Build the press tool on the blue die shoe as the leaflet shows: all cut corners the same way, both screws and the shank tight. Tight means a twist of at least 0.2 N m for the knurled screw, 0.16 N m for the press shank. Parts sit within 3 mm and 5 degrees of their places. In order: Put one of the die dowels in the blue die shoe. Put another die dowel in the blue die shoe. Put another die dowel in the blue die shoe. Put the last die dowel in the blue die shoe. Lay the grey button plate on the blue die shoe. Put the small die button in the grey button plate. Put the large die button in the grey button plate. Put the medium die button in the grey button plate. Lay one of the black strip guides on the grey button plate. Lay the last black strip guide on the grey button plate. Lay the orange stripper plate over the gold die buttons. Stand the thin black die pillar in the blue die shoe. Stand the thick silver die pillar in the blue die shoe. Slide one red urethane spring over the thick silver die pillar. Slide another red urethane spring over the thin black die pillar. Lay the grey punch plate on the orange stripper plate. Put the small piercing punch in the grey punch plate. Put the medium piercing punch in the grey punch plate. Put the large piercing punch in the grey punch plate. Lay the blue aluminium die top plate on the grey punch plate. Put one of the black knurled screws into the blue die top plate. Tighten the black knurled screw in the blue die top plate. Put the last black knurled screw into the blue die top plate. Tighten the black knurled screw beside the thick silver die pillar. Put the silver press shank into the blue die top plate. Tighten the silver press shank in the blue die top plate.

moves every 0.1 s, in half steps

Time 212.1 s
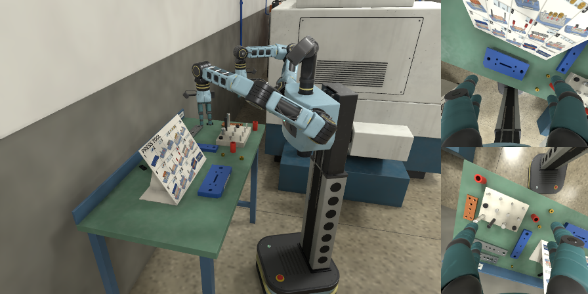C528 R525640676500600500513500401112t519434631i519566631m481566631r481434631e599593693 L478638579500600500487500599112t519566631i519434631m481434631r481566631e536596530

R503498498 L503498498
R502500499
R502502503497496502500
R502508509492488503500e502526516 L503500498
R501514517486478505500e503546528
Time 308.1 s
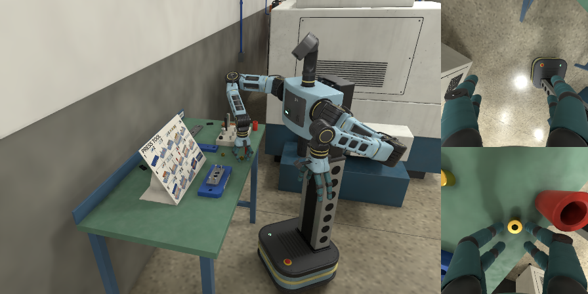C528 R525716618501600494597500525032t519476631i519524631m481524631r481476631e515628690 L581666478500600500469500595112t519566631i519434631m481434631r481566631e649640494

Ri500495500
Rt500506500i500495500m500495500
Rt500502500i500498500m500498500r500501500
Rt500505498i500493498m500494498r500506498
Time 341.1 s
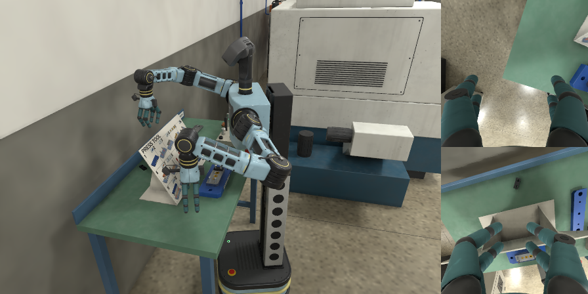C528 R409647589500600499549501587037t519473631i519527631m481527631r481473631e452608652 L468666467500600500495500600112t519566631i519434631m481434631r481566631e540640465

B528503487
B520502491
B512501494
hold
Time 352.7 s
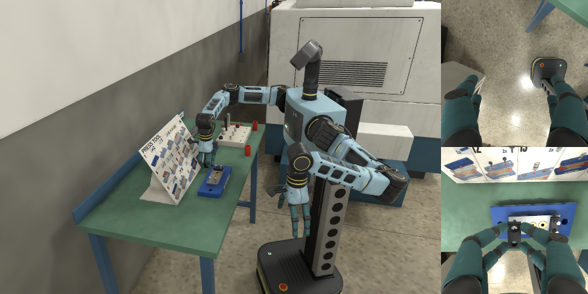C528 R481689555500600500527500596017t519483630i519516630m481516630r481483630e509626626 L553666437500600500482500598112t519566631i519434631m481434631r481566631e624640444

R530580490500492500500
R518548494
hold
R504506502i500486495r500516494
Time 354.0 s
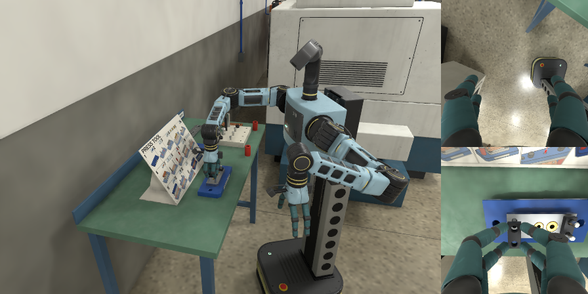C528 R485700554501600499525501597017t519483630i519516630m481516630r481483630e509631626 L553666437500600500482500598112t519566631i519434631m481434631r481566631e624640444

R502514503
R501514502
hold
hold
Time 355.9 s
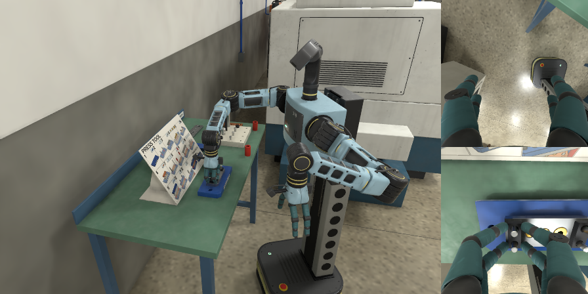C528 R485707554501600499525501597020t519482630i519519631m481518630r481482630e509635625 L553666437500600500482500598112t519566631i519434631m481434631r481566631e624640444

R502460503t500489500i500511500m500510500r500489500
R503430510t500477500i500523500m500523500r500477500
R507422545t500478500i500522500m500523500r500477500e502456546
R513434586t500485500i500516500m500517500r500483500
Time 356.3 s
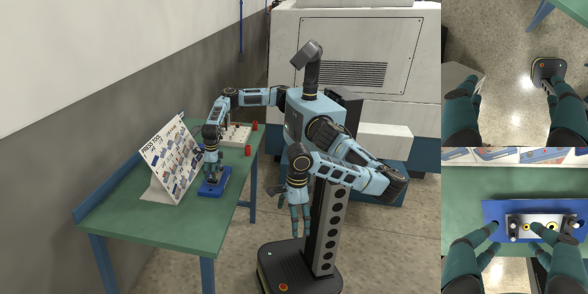C528 R486698555500600499525501597057t519462631i519536631m481536631r481464631e509631628 L553666437500600500482500598112t519566631i519434631m481434631r481566631e624640444

R519456621r500492500
R521472640
R522482644502500499500
R522484644
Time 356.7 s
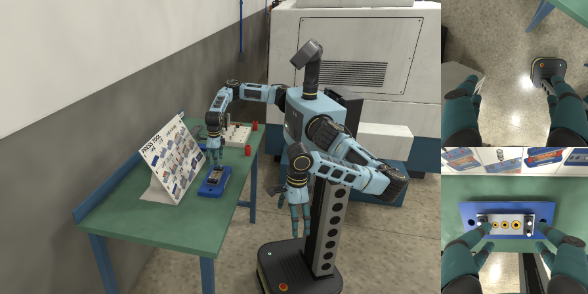C528 R488692576500600498525502597070t519457631i519543631m481544631r481457631e514627649 L553666437500600500482500598112t519566631i519434631m481434631r481566631e624640444

R524484643
R524484643
R524484643
R522484644
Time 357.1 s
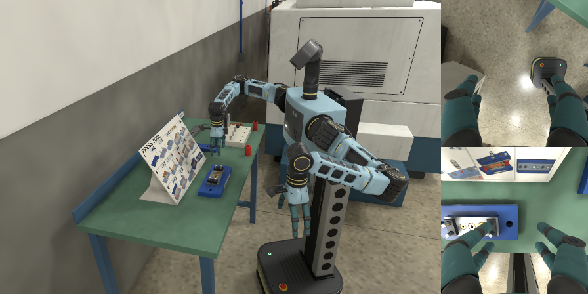C528 R492690597500600498525502597070t519457631i519543631m481544631r481457631e526627669 L553666437500600500482500598112t519566631i519434631m481434631r481566631e624640444

R522486644
R523486646
R525486645
R524484643
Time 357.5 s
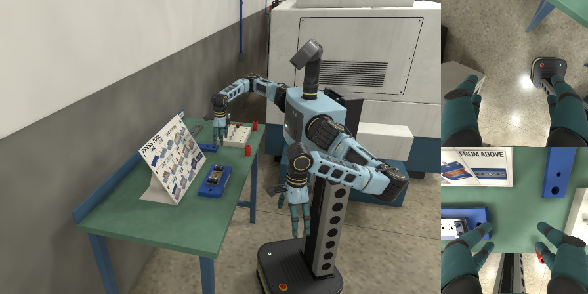C528 R496687623500600498525502597071t519457631i519543631m481544631r481457631e544629684 L553666437500600500482500598112t519566631i519434631m481434631r481566631e624639444

R524484643
R522484644
R522484644e602522528
R522486644e595524518
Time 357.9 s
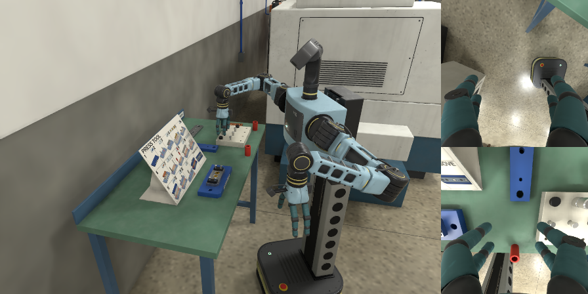C528 R499684647500600498525502597071t519457631i519543631m481544631r481457631e563631691 L553666437500600500482500598112t519566631i519434631m481434631r481566631e624640444

R524484643e584526511
R524484643e573522507
R524486643
R525488645
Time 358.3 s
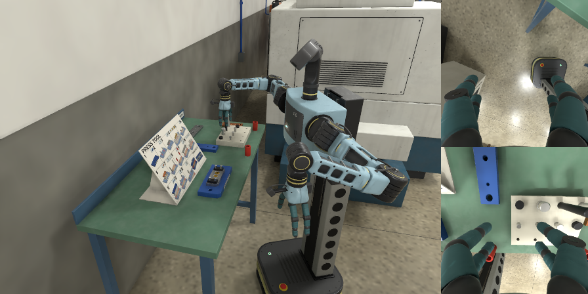C528 R502682667500600498525502597071t519457631i519543631m481544631r481457631e576635692 L553666437500600500482500598112t519566631i519434631m481434631r481566631e623640444

R524490643503502500500
R525492645
R524496643e522506499
R525498645e507506500
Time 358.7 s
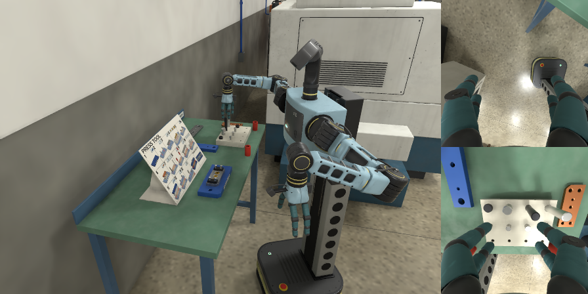C528 R507680694500600498526502597071t519457631i519543631m481544631r481457631e582636692 L553666437500600500482500598112t519566631i519434631m481434631r481566631e624640444

R524500643e500504500
R525500645e493496500
R524502643e477492503
R523508639e467490503
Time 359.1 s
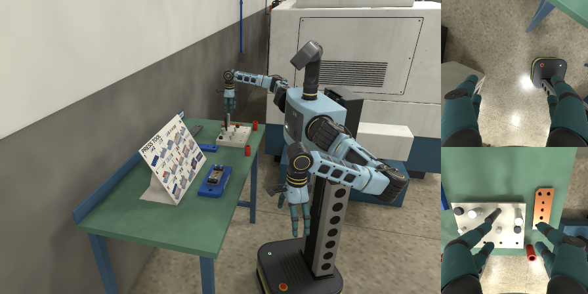C528 R510680718500600498526502597071t519457631i519543631m481544631r481457631e581636692 L553666437500600500482500598112t519566631i519434631m481434631r481566631e623640444

R520538618
R515574592
R512610562
R508626540
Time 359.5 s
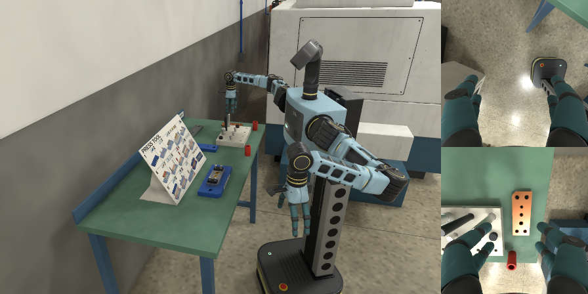C528 R513690735500600498526502597071t519457631i519543631m481544631r481457631e576635692 L553666438500600500482500598112t519566631i519434631m481434631r481566631e624640444

R507620525
R506600518
R506564511
hold
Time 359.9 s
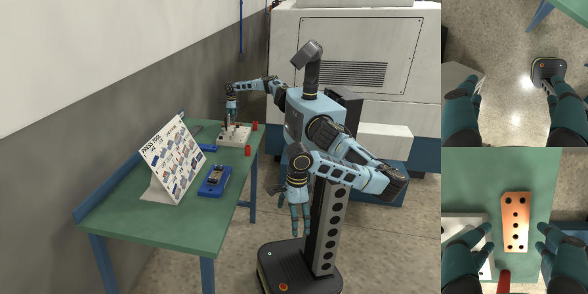C528 R513707738500600499526501597071t519457631i519543631m481544631r481457631e571635692 L553666438500600500482500598112t519566631i519434631m481434631r481566631e624640444

hold
hold
hold
hold
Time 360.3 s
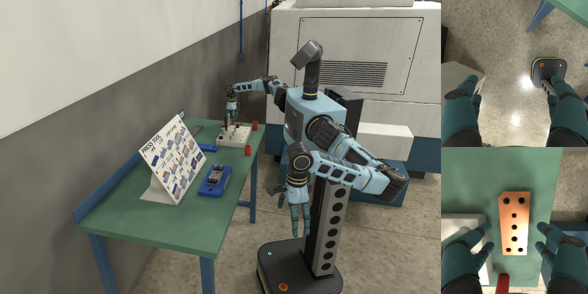C528 R514709738500600499526501597071t519457631i519543631m481544631r481457631e571635692 L553666438500600500482500598112t519566631i519434631m481434631r481566631e624640444

hold
hold
R500498497
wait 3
R502524499t500502500i500499500m500498500r500502500
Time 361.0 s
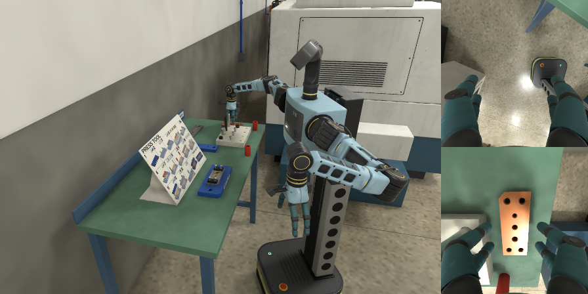C528 R513709738500600500526501597071t519457631i519543631m481544631r481457631e572635692 L553666438500600500482500598112t519566631i519434631m481434631r481566631e624640444

R503546498t500505500i500493500m500492500r500508500
R503550500t500501500i500499500m500499500r500501500
R504538502t500501500i500499500m500499500r500501500
R503520500r500498500
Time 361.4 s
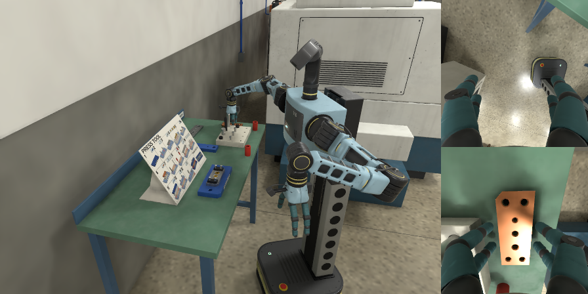C528 R514716738500600499526501597065t519459631i519541631m481541631r481460631e568635692 L553666438500600500482500598112t519566631i519434631m481434631r481566631e624640444

R503508500
hold
hold
hold
Rt500506500i500490500m500495500r500510500
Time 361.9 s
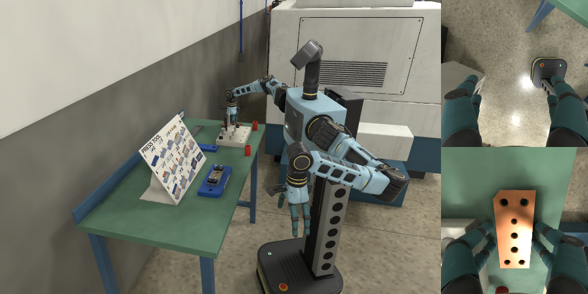C528 R514717738500600500526501597065t519459631i519541631m481541631r481459631e568635692 L553666438500600500482500598112t519566631i519434631m481434631r481566631e624640444

hold
Rt500505500i500495500m500495500r500505500
Rt500505500i500501500m500495500r500499500
Rt500500501m500495500
Rt500505500i500492499m500493500r500508499
Rt500516497i500474494m500476495r500525494
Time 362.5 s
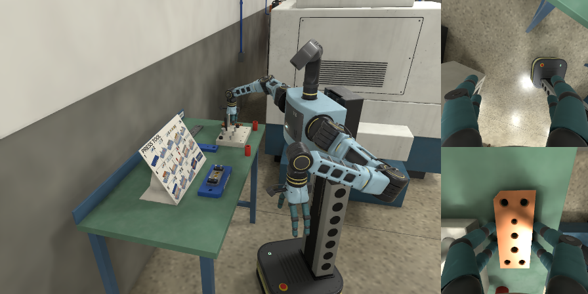C528 R514717738500600500526501597055t519464631i519536631m481535631r481464631e568635692 L553666438500600500482500598112t519566631i519434631m481434631r481566631e624640444

Rt500527492i500461486m500462487r500539486
R502494499t500529490i500457483m500458483r500543483
R502484499t500528491i500459484m500459484r500541484
R502470499t500526493i500460485m500460485r500539486
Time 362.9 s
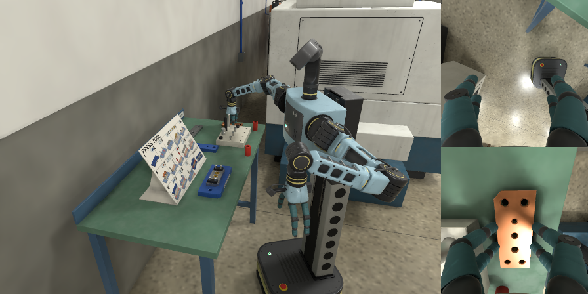C528 R514717738500600499526501597051t519467630i519534631m481534631r481467631e568635692 L553666438500600500482500598112t519566631i519434631m481434631r481566631e624640444

R502454499t500524493i500461486m500462486r500537487
R503452498i500462487m500463487r500536488
R503460498t500523494i500463488m500464488r500535488
R503476498i500464488
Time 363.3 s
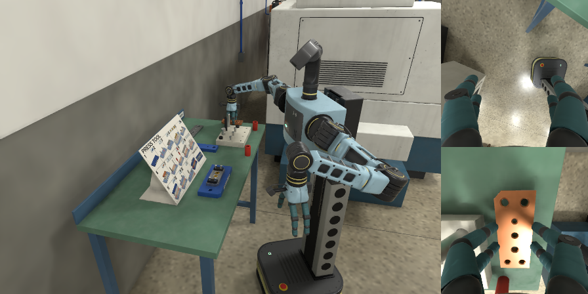C528 R514711738500600500526501597051t519467630i519534631m481534631r481467631e571635692 L553666438500600500482500598112t519566631i519434631m481434631r481566631e624640444

hold
hold
Rt500522494m500465488r500534489
hold
hold
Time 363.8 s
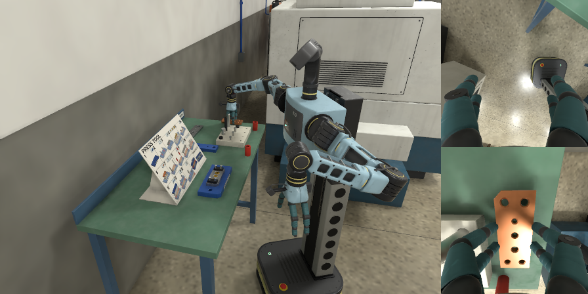C528 R514710738500600499526501597051t519467630i519534631m481534631r481467631e571635692 L553666438500600500482500598112t519566631i519434631m481434631r481566631e624640444

R504492495
hold
hold
hold
R502456496e511506502
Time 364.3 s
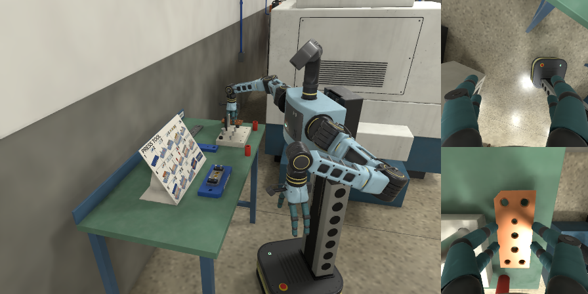C528 R514710738500600499526501597051t519467630i519534631m481534631r481467631e572635692 L553666438500600500482500598112t519566631i519434631m481434631r481566631e624640444

R502416496
R502376496
R504362489502498499500
R499364466502492499500
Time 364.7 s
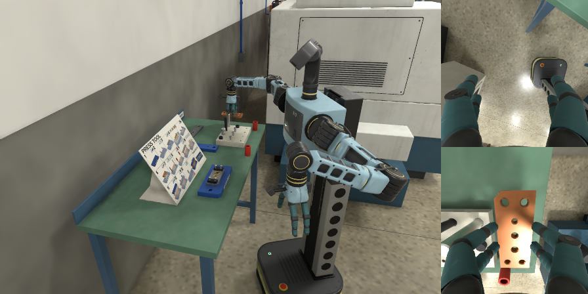C528 R514695738499600500525501597051t519467630i519534631m481534631r481467631e576635692 L553666438500600500482500598112t519566631i519434631m481434631r481566631e624640444

R493380435502484499500
R489416400500474500500e528504501
R485452375499468498500e533514497
R483478359499464498500
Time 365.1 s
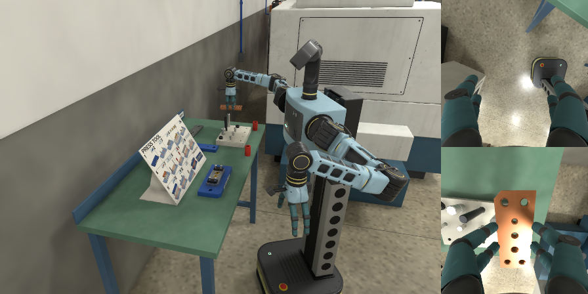C528 R512680727500600501516500599051t519467630i519534631m481534631r481467631e581635692 L553666438500600500482500598112t519566631i519434631m481434631r481566631e624640444

R483490352499462498500
R483492349497460500500
R483496349497460500500
R483498349497460500500e490504500
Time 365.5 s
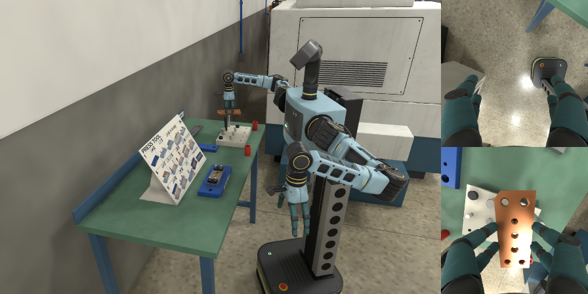C528 R508679700500600501491499600051t519467630i519534631m481534631r481467631e583635692 L553666438500600500482500598112t519566631i519434631m481434631r481566631e623640444

R483500349497460500500
R484502351497460500500
R483506352497462500500
R484508351497462500500
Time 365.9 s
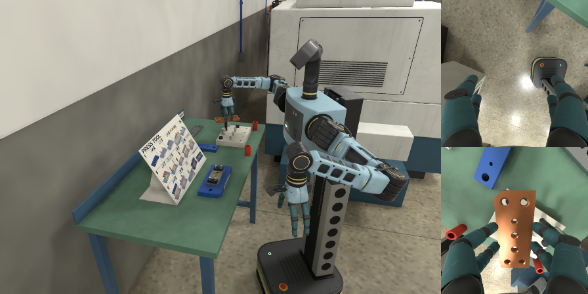C528 R504681676500600501469499595051t519467630i519534631m481534631r481467631e578635692 L553666438500600500482500598112t519566631i519434631m481434631r481566631e624639444

R483510349498462501500
R484508351498460501500
R484508351498460501500
R483508352497460500500
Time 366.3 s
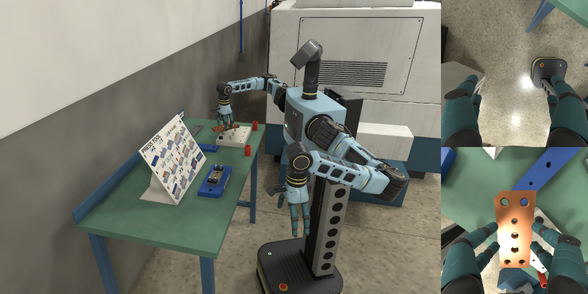C528 R501683654500600501451499587051t519467630i519534631m481534631r481467631e566632691 L553666438500600500482500598112t519566631i519434631m481434631r481566631e624639444

R484510351497460500500
R483510352497460500500
R484510351498460501500
R484508351498462501500e383484433
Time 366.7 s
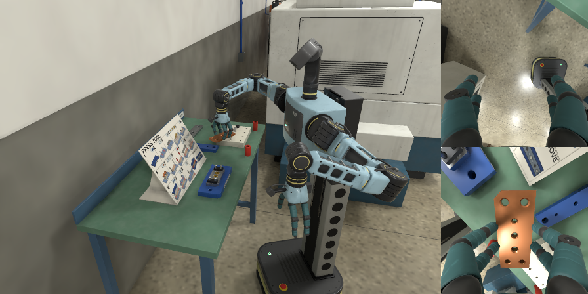C528 R497686627501600501431500572051t519467630i519534631m481534631r481467631e547629685 L553666437500600500482500598112t519566631i519434631m481434631r481566631e624639444

R484508351498462501500e385482419
R483508352497462500500e390480405
R484508354498460501500
R484508354498460501500
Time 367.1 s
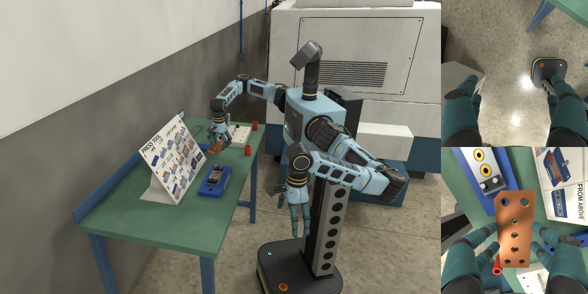C528 R494688606501600501418500558051t519467630i519534631m481534631r481467631e528626670 L553666437500600500482500598112t519566631i519434631m481434631r481566631e624640444

R484508354498460501500
R484510354496462501500
R485514358496462501500
R489530380497468502500
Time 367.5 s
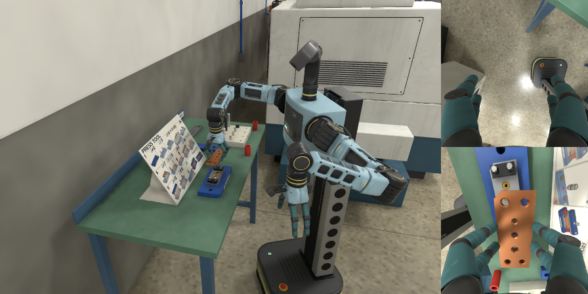C528 R490691579501600501407501536051t519467630i519534631m481534631r481467631e515627650 L553666437500600500482500598112t519566631i519434631m481434631r481566631e624640444

R492540410498476501500
R497534450498486501500
hold
R502502496
